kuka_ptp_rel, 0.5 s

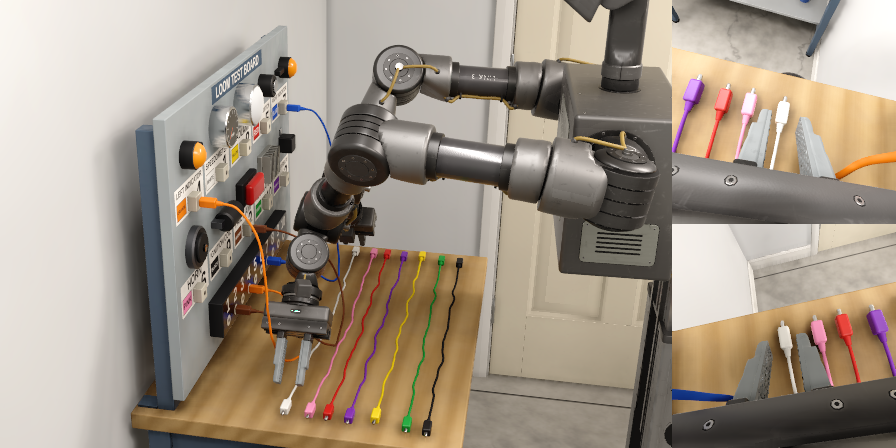R joints 99 -3 -147 83 -77 12 80, 539 -287 49, -2 -67 -74, -100 3 1, 27. L joints 99 -3 -148 80 -76 10 76, 558 293 48, 2 67 -74, 100 -3 0, 27. Torso joints 735. Base. Camera 255 1610 890, 16 -91 -39, -99 -17 0

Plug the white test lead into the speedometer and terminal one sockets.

R: PTP_REL {A1 -1.42, A2 -0.42, A3 -0.44, A4 -1.57, A5 0.35, A6 -0.31, A7 -0.26}
L: PTP_REL {A1 -1.37, A2 -0.23, A3 -0.12, A4 -1.43, A5 0.09, A6 -0.45, A7 -0.29}
